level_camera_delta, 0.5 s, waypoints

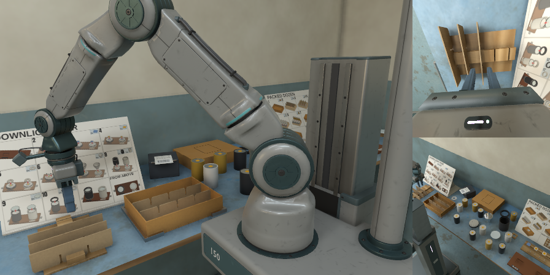R -369 363 679, 0 100 0, -54 1 84, 26. Base. Camera 469, -1 27 96, 100 3 0

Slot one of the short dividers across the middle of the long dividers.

R488515492500500500500 B500500500
